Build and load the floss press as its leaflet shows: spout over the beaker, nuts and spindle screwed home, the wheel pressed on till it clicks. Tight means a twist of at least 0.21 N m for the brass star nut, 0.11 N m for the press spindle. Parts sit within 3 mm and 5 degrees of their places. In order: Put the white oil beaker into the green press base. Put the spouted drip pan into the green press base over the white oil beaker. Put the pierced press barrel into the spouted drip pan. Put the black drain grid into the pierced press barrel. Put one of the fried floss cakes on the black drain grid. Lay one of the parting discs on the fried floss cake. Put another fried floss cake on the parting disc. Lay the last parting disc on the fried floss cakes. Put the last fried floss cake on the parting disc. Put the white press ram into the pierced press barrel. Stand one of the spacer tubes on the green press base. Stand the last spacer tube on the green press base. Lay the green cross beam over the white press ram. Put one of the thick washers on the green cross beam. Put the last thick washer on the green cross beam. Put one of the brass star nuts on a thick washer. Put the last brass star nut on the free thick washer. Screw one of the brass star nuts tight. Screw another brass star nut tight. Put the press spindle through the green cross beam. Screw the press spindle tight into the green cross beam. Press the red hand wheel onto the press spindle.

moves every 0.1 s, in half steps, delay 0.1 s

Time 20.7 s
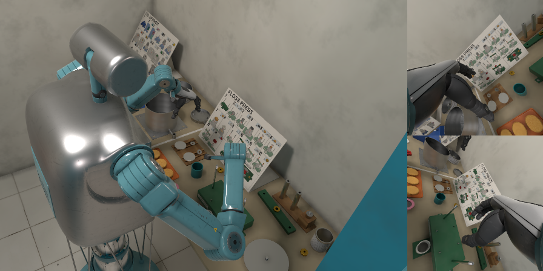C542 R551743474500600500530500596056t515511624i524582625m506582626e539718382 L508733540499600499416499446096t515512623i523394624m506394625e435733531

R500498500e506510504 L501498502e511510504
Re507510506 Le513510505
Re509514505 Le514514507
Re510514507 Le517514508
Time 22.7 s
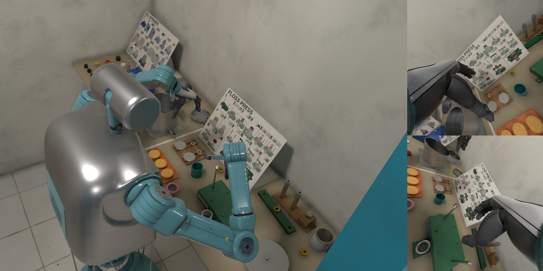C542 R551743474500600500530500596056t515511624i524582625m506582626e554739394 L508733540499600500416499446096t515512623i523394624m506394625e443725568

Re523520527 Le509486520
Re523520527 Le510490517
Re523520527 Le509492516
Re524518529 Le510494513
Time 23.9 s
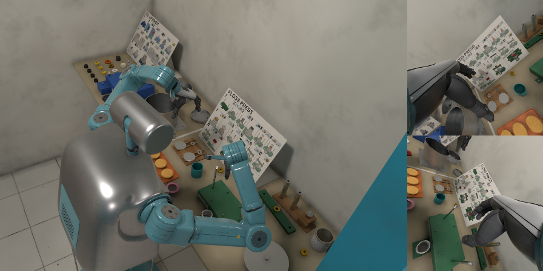C542 R551743474500600500530500596056t515511624i524582625m506582626e569750410 L508733540499600499416499446096t515512623i523394624m506394625e449721577

Re525496511 L500500500e508504503
Re523498512 Le508504503
R500502500e518498510 Le507504501
Re514498507 Le504502500
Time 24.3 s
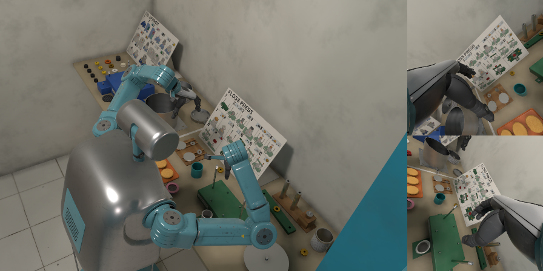C542 R551743474500600500530500596056t515511624i524582625m506582626e574749413 L508733540499600499416499446096t515512623i523394624m506394625e451722578

Re513496505 Le503502501
Re511498504 L500502500e502502499
Re509498505 Le502502499
Re508498503 L500502500e500502500
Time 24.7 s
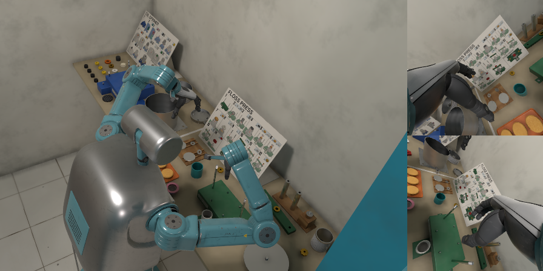C542 R551743474500600500530500595056t515511624i524582625m506582626e577749414 L508733540499600499416499446096t515512623i523394624m506394625e452722578

Re508500503 Le500504500
hold
R500502500e503500503 Le502502499
R500502500e503500503
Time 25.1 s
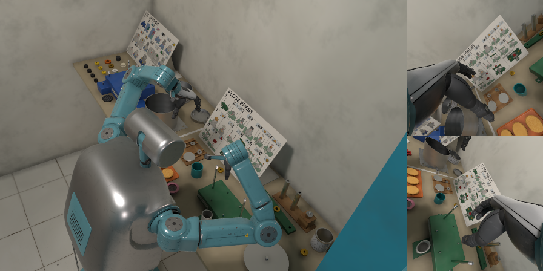C542 R551743474500600500530500596056t515511624i524582625m506582626e578748415 L508733540499600499416499446096t515512623i523394624m506394625e452723578

hold
hold
hold
hold
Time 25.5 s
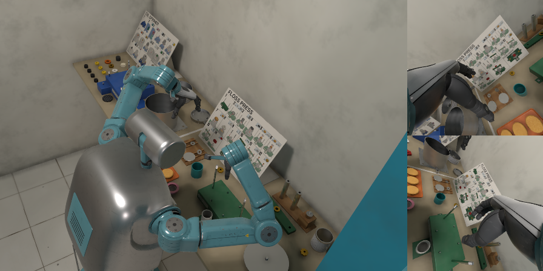C542 R551743473500600500530500596056t515511624i524582625m506582626e579748415 L508733540499600499416499446096t515512623i523394624m506394625e452723578

hold
hold
hold
B500502500
B500507500
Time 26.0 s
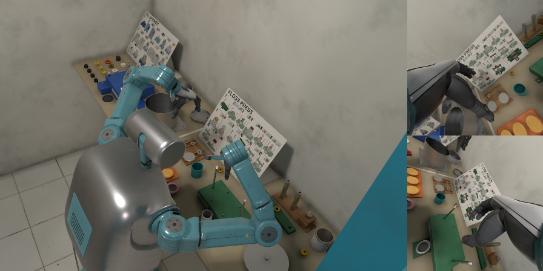C542 R551743474500600500530500596056t515511624i524582625m506582626e579748415 L508733540499600499416499446096t515512623i523394624m506394625e452723578

B500515500
B500524500
B500531500
B500538500
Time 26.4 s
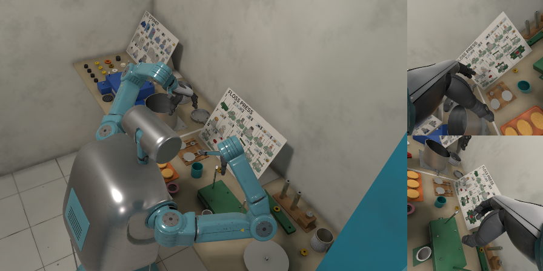C542 R547743480500600500530500596056t515511624i524582625m506582626e575748420 L504733547499600499416499446096t515512623i523394624m506394625e449723583

B501545500
B501551500
B500556500
B500560500
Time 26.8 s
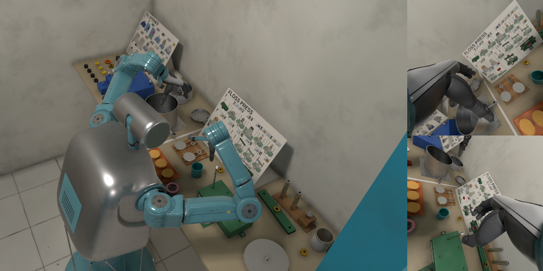C542 R536743498500600500530500596056t515511624i524582625m506582626e565748437 L493733564499600499416499446096t515512623i523394624m506394625e439723599

B501563500
B501566500
B500568499
B500569499
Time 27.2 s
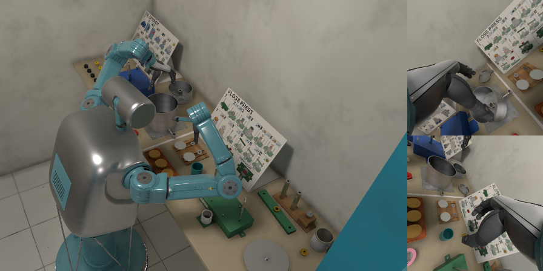C542 R521743522500600500530500596056t515511624i524582625m506582626e550748460 L477733589499600499416499446096t515512623i523394624m506394625e423723623

B501569500
B501568500
B500566500
B500563500
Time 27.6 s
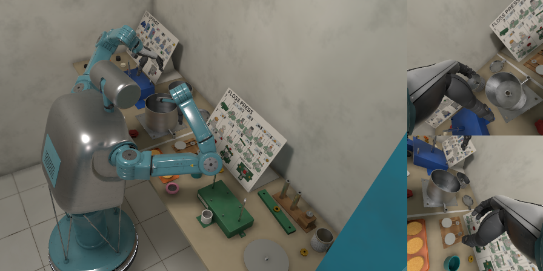C542 R506743545500600500530500595056t515511624i524582625m506582626e533748486 L463733611499600499416499446096t515512623i523394624m506394625e407723649

B501559500
B501555500
B500550500
B500544500
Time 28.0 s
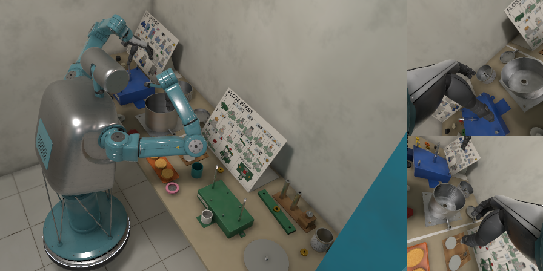C542 R490743570500600500530500595056t515511624i524582625m506582626e519748509 L447733636499600499416499446096t515512623i523394624m506394625e393723672

B500537500
B500530500
B500523500
B501515500
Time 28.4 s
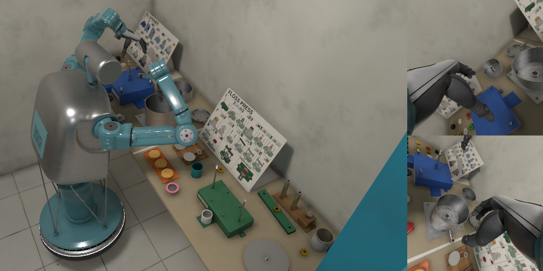C542 R482743583500600500530500595056t515511624i524582625m506582626e510748523 L438733650499600499416499446096t515512623i523394624m506394625e383723686

B501507500
hold
hold
hold
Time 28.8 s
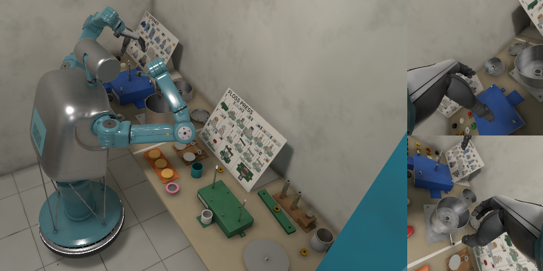C542 R480743585500600500530500595056t515511624i524582625m506582626e508748527 L437733652499600499416499446096t515512623i523394624m506394625e381723690

hold
hold
R511512510500498500500t500503500i500499500m501499500e501504488
R524526524500494500500t500508500i500493500m501493500e502508475
R538542540500492500500t500513500i500488500m500488500e502510466
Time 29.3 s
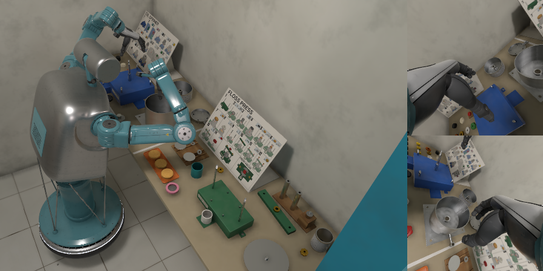C542 R481744586500600500529500596056t515512624i524582625m506582626e508749526 L437733652499600499416499446096t515512623i523394624m506394625e381723690

R549552550500490500500t500512500i500488500m500488500e501510464
R559562557500488500500t500511500i500489500m500489500e501524482
R564568563502488499500t500503500i500495500m500494500e499538503
R565570567502488499500t500503500i500496500m500496500
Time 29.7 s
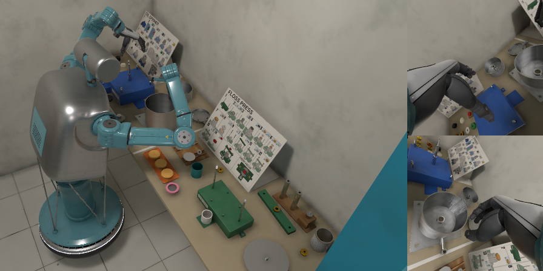C542 R493757598500600499521501598026t515526625i524567626m507567626e508751520 L437733652499600499416499446096t515512623i523394624m506394625e381723690

R565570565502488499500t500502499m500498499
R565570565502490499500t501507498i500496499m500496498e494546536
R563570566502490499500t500501500i500499500m500499500e491542544
R564570568502488499500t500503500i500498500m500498500
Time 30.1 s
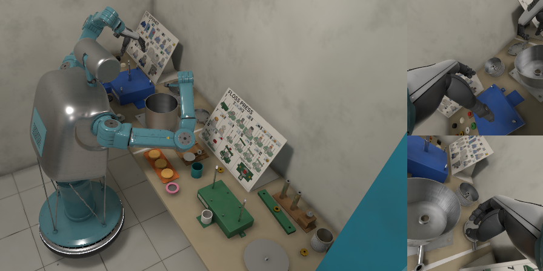C542 R507771611499600500513501599017t515531623i524563625m507563624e507760526 L437733652499600499416499446096t515512623i523394624m506394625e381723690

R565568565502488499500t500506499i499496499m500497499
R565570565502488499500t500499500i500501500m500501500
R563568566501490497500t500497501
R555560559501490497500m500503501
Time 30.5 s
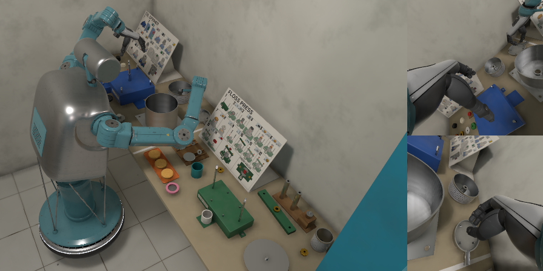C542 R520786625499600500504500600015t515532623i523562625m507562624e505766536 L437733652499600499416499446096t515512623i523394624m506394625e381723690

R546550549502488499500
R534534535502490499500
R520522524501494497500
R509508511501496497500
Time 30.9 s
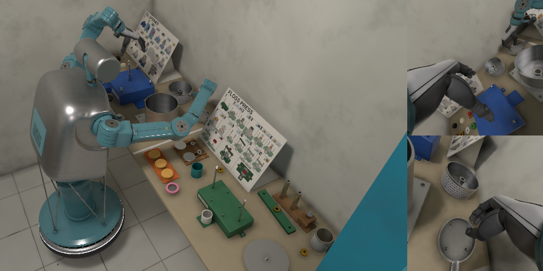C542 R529796634499600500497500600020t515529625i524564625m507564625e501765549 L437733652499600499416499446096t515512623i523394624m506394625e381723690

hold
R500500500
hold
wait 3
R497502512
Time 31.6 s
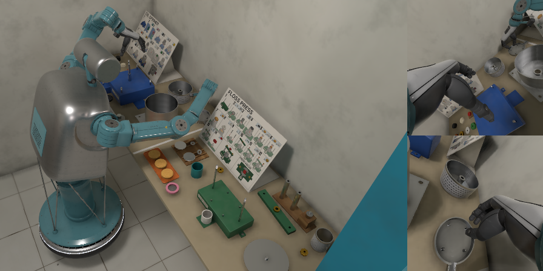C542 R530796635500600500495500600020t515529625i524564625m507564625e500765551 L437733652499600499416499446096t515512623i523394624m506394625e381723690

R493506523500498500500
R490518531
R492532530500498500500
R494544520500496500500
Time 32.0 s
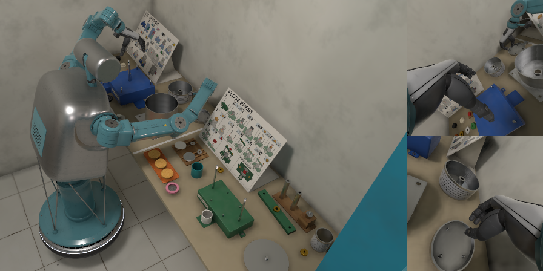C542 R529797638500600500495500600020t515529625i524564625m507564625e498764555 L437733652499600499416499446096t515512623i523394624m506394625e381723690

R498548510
R499538503
R500522500
R500510500
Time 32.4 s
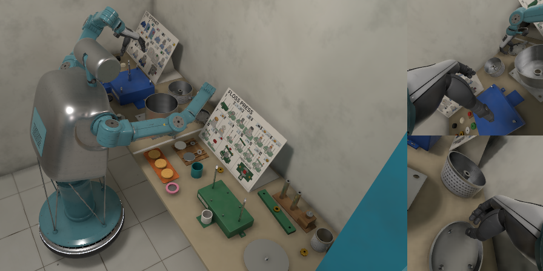C542 R528807642500600500493500600020t515529625i524564625m507564625e496767558 L437733652499600499416499446096t515512623i523394624m506394625e381723690

hold
hold
Rt500504500i500497500m500498500
Rt500506500i500495500m500495500
Rt500506500i500495500
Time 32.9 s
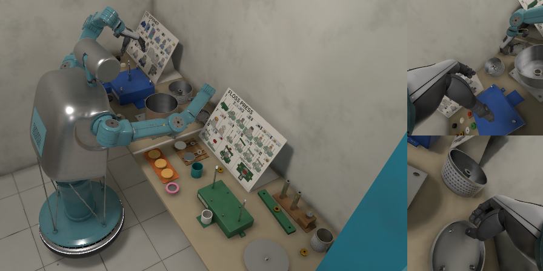C542 R528808642500600500493500600019t515530625i524564625m507564625e496768558 L437733652499600499416499446096t515512623i523394624m506394625e381723690

Rt500506500i500495500m500495500
Rt500506500i500495500m500495500
Rt500506499i500495500m500495500
Rt500507499i500494500m500495500
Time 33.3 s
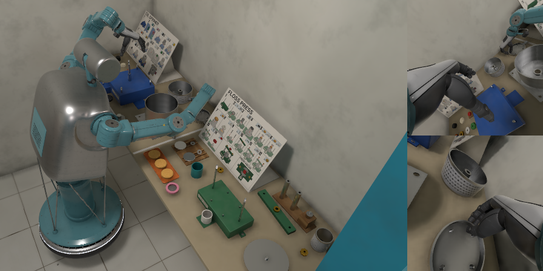C542 R528808642500600500493500600007t515536625i524557626m507558625e496768558 L437733652499600499416499446096t515512623i523394624m506394625e381723690

Ri500495500m500497500
Rt501509497i499496498m499496498
Rt502519491i497491495m499492494
Rt503527486i496488493m499488492
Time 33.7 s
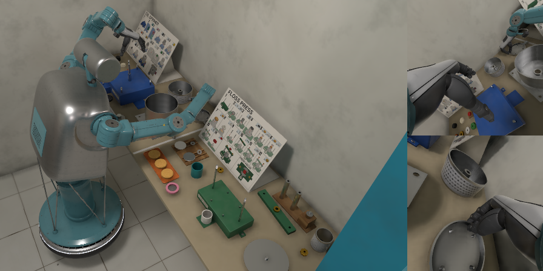C542 R528808642500600500493500600000t515540625i524553626m507555626e496768558 L437733652499600499416499446096t515512623i523394624m506394625e381723690

Rt503525487m499488493
Rt503524488i497487494
Rt503524489
hold
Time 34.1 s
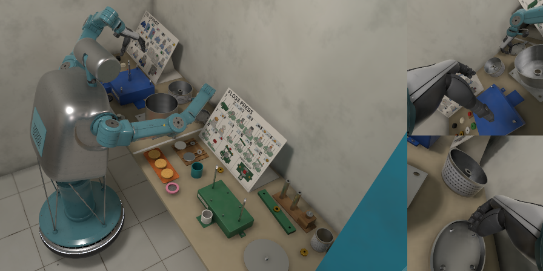C542 R528808642500600500493500600000t515543623i523553625m507554624e496768558 L437733652499600499416499446096t515512623i523394624m506394625e381723690

R500496500
R500482500500502500500
R498464496500506500500
R489444485500510500500
R478430471500512500500e529488452
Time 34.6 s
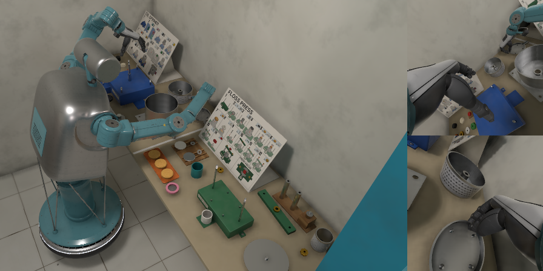C542 R528805641500600500495500600000t515542623i523553625m506554624e496767557 L437733652499600499416499446096t515512623i523394624m506394625e381723690

R470420459500512500500
R465418452498512501500
R463418448498512501500
R463420447499512503500
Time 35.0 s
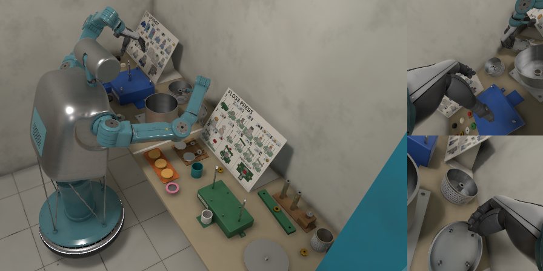C542 R522789633500600500504500600000t515541624i523553625m506554624e502765546 L437733652499600499416499446096t515512623i523394624m506394625e381723690

R462420445499512503500
R460420446498512501500
R460420446498512501500t504526487i498488495m499489494
R460420446498512501500
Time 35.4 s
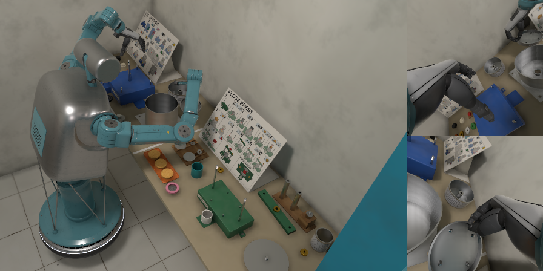C542 R514773622500600500513500599000t515541624i523553625m506554624e506760537 L437733652499600499416499446096t515512623i523394624m506394625e381723690

R460420446498512501500
R460422446498512501500
R463424447498512501500e505454476
R466430449499512503500e503452477
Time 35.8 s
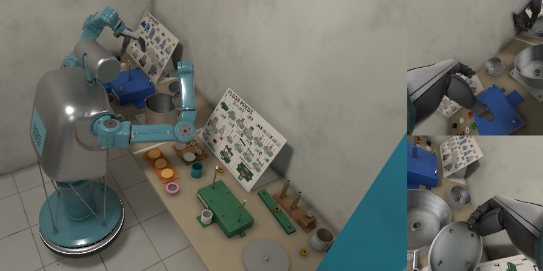C542 R505756611500600500522500598000t515541624i524552625m505554624e507753531 L437733652499600499416499446096t515512623i523394624m506394625e381723690

R471442460499510503500e501454478
R479458472498508501500e499458478
R489478485e499474487
Re499488494
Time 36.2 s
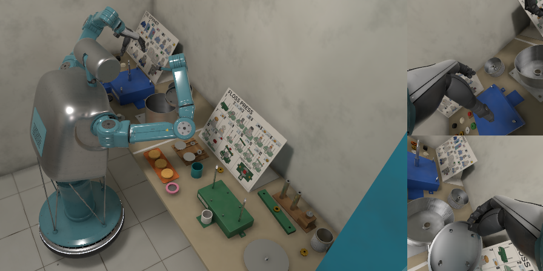C542 R499744602500600500529500596000t515541624i524552625m505554624e507744526 L437733652499600499416499446096t515512623i523394624m506394625e381723690

hold
hold
B500499500
B500496500
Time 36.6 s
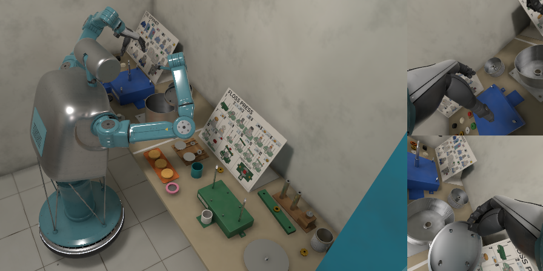C542 R499743601500600500530500595000t515541624i524552625m505554624e507742525 L437733652499600499416499446096t515512623i523394624m506394625e381723690

B500490500
B500482500
B500474501
B500468501
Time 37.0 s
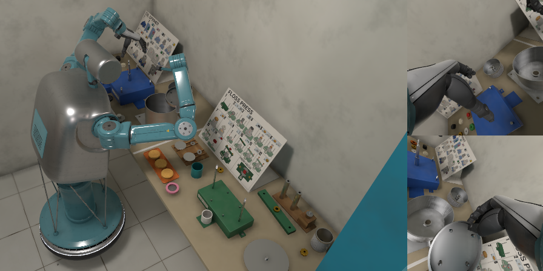C542 R500743599500600500530500595000t515541624i524552625m505554624e510742522 L439733650499600499416499446096t515512623i523394624m506394625e384723686

B500462501
B500456501
B500450501
B500445501
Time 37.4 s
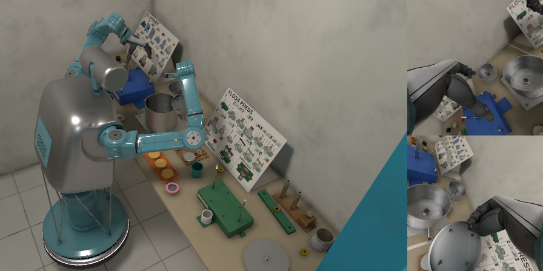C542 R510743584500600500529500596000t515541624i524552625m505554624e519742508 L448733635499600499416499446096t515512623i523394624m506394625e392723672

Rt503527487m500489496 B500441501
B500437501
B500434501
B500432501
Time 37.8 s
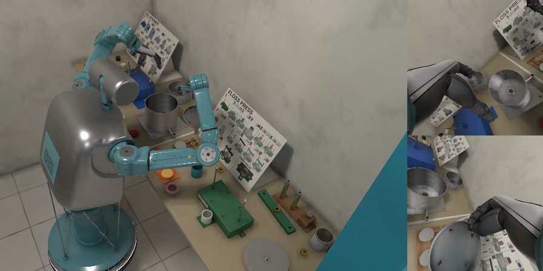C542 R524743563500600500529500596000t515541624i524552625m505554625e533742487 L462733613499600499416499445096t515512623i523394624m506394625e406723650

B500431501
B500430502
B500430502
B500431501
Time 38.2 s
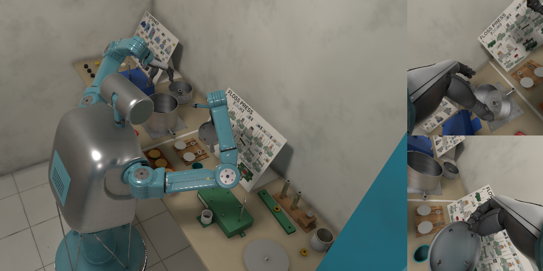C542 R541743537500600500529500596000t515541624i524552625m505553625e550742461 L479733587499600499417499445096t515512623i523394624m506394625e422723624

B500433501
B500435501
B500438501
B500442501
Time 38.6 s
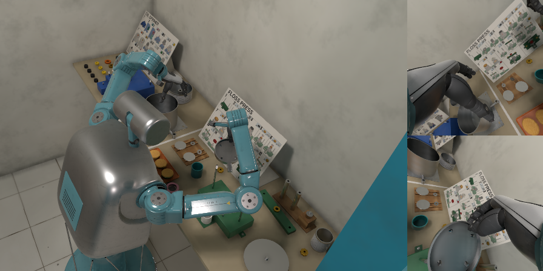C542 R557743513500600500528500596000t515541624i524552625m505553625e567742437 L495733562499600499417499445096t515512623i523394624m506394625e439723599

B500446502
B500451501
B500457501
B500463501
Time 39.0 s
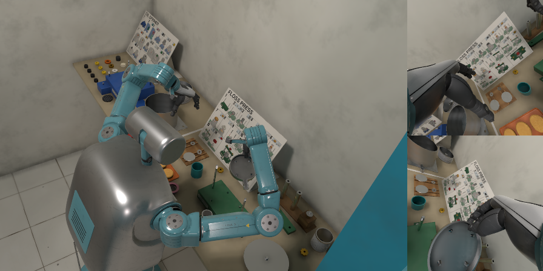C542 R571743493500600500528500596000t515541624i524552625m505553625e581742417 L508733542499600499417499444096t515512623i523394624m506394625e452723579

B500470501
B500476500
B500483500
B500491500
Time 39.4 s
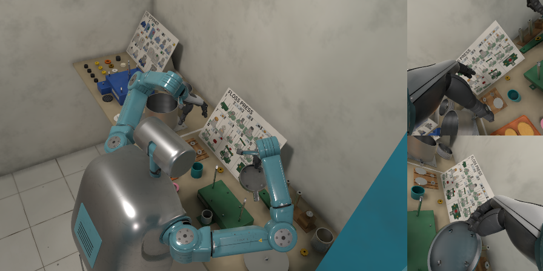C542 R579743481500600500528500596000t515541624i524552625m505553625e588742405 L516733530499600499417499444096t515512623i523394624m506394625e459723567

hold
hold
hold
hold
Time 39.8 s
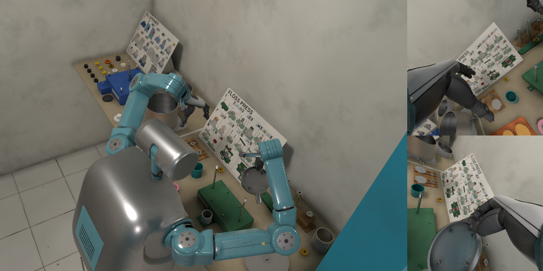C542 R580743480500600500528500596000t515541624i524552625m505553625e590742404 L517733529499600499417499444096t515512623i523394624m506394625e461723565

hold
R497492499m500489494 L497492499
R497478499e494488505 L497480497e493480494
R497460497e487476506 L497464497502500499500e490466492
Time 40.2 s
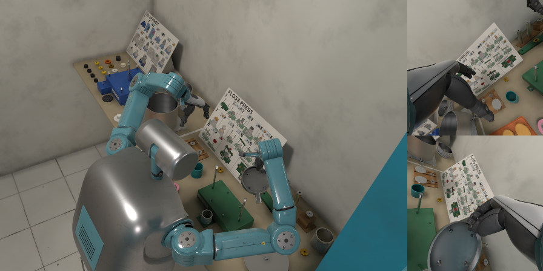C542 R580743479500600500528500596000t515541624i524552625m505553625e590742404 L517732529499600499417499444096t515512623i523394624m506394625e461723565

R495448498501500497500e483464506 L497450497e491458489
R497446499e483458506 L497446499e495458489
R500452500e484460503 L500454500e496462491
R500456500e484460503 L500456500e494464492
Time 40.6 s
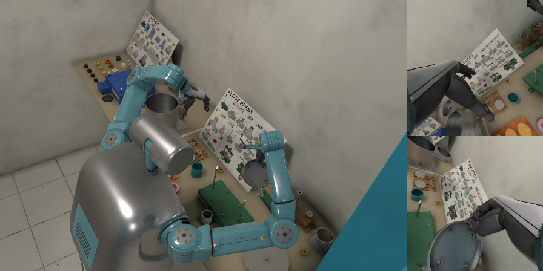C542 R579732479501600501528499596000t515541624i524552625m505553625e586735405 L516722528499600500417499444096t515512623i523394624m506394625e459714563

R500456500e485460500 L500458500e494464492
R500458500e485462500 L500460500e494466492
R500460500e485464500 L500462500e494468492
R500460500e485462500 L500460500e494466492
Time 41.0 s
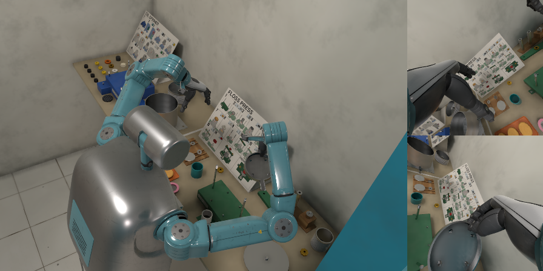C542 R579723479501600501528499596000t515541624i524552625m505553625e583726405 L516713528499600500417499444096t515512623i523394624m506394625e458707561

R501462502e485462500 L500462500e494466492
R503460501e484462503 L503460501e497466493
R503464501498500501500e484466503 L503464503e495466494
R503474501e487474501 L503476503e491474495
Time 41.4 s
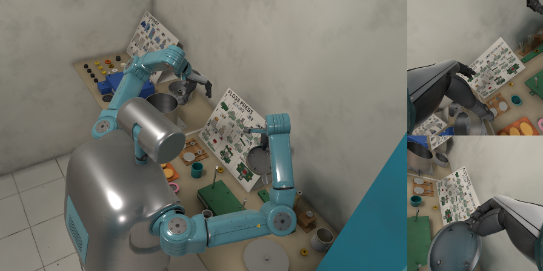C542 R579714479501600500528499596000t515541624i524552625m505553625e580718406 L517704528499600500417499444096t515512623i523394624m506394625e457699559

R503490503e493492503 L503492503498500501500
hold
R501500502
hold
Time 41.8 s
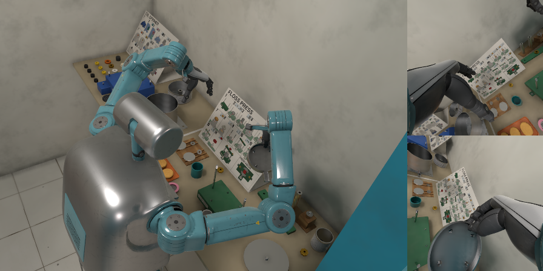C542 R580713480500600500528500596000t515541624i524552625m505553625e578716406 L517703529499600499417498444096t515512623i523394624m506394625e456696559

hold
R496512500498508501500e502498490
R494530501496518502500e504502480
R491550500496528502500e504514480
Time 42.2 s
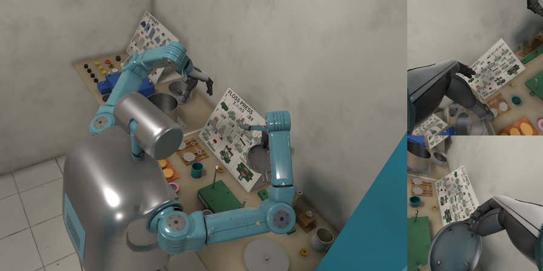C542 R579715480500600499532501595000t515541624i524552625m505553625e578716406 L517702529499600499417499444096t515512623i523394624m506394625e456696559

R488564499496532502500
R487576499497534503500e503528483
R487582501495536504500e503522483
R487584499495536502500e500526491
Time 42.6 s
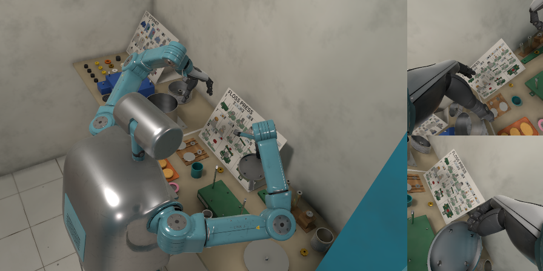C542 R577729479498600497553503585000t515541624i524552625m505553625e579720402 L517702529499600499417499444096t515512623i523394624m506394625e456696559

R485586500495534502500e499534498
R485586500497534503500
R485586500497536503500
R485584500497536503500e494530507
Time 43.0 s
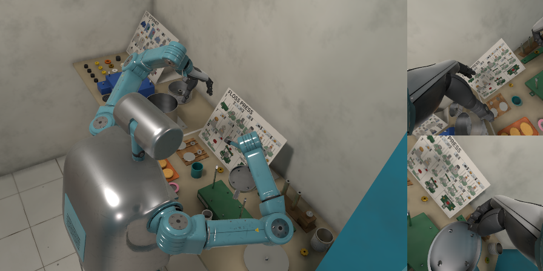C542 R574746479495600496571506570000t515541624i524552625m505553625e579727401 L517702529499600499417499444096t515512623i523394624m506394625e456696559

R487584499497534503500e495520504
R487584499497534503500e493526510
R487586499498534505500e490540516
R487586499498536505500e486546517
